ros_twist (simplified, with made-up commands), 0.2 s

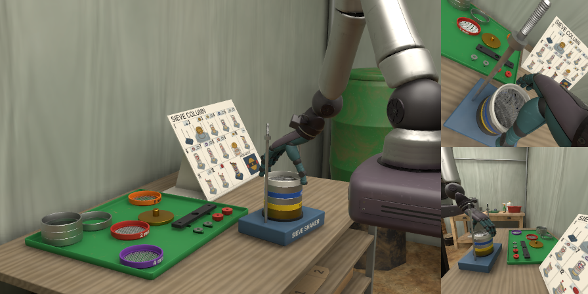R 426 -213 150, 0 2 -100, 98 -18 -1, 96, tips 15 -18 120, 21 112 121, 4 112 122, -12 112 118, -28 110 98. Base. Camera -113 1058 551, 48 -84 -23, -87 -50 0

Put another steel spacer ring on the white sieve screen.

twist: {linear: {x: 0.004, y: -0.002, z: 0.055}, angular: {x: 0.00, y: 0.00, z: 0.00}}
gripper: {position: 0.096}
thumb: {thumb_x: 0.000, thumb_y: 0.000, thumb_z: 0.000}
index: {index_x: 0.000, index_y: 0.000, index_z: 0.000}
middle: {middle_x: 0.000, middle_y: 0.000, middle_z: 0.000}
ring: {ring_x: 0.000, ring_y: 0.000, ring_z: 0.000}
little: {little_x: 0.000, little_y: 0.000, little_z: 0.000}
cmd_vel: {linear: {x: 0.000, y: 0.000}, angular: {z: 0.00}}
